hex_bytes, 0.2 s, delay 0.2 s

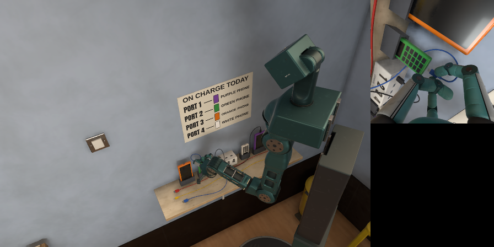R -51 1151 1010, -37 39 84, -16 -92 36, 23, tips 0 30 106, 12 7 137, -13 8 137. Base. Camera 1285, -8 65 76, 99 12 0

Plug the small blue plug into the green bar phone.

8057F6804800800800F29800800800800800800800800800800800800
